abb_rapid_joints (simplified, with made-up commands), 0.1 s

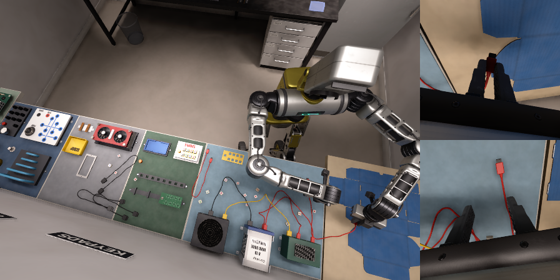R joints 91 11 -89 81 102 -90 -105, 421 23 948, -19 8 -98, 7 100 6, 52. L joints 92 39 -96 84 78 -76 -164, 571 215 930, 28 5 -96, 49 85 19, 14. Torso joints 392. Base. Camera 511 -416 1935, -35 -4 -94, 2 100 -5
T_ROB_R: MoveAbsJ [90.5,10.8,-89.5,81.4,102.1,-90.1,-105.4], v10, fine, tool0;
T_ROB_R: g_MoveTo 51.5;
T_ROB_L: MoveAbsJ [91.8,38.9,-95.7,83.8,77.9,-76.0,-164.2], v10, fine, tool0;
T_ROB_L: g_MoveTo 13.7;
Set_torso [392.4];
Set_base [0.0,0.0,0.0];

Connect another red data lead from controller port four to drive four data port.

T_ROB_R: MoveAbsJ [88.8,5.1,-89.2,76.3,101.4,-89.5,-106.5], v300, fine, tool0;
T_ROB_L: MoveAbsJ [91.8,38.9,-95.7,83.8,78.0,-76.1,-164.2], v10, fine, tool0;
T_ROB_L: g_MoveTo 0.0;
Set_base [0.0,-0.1,0.0];
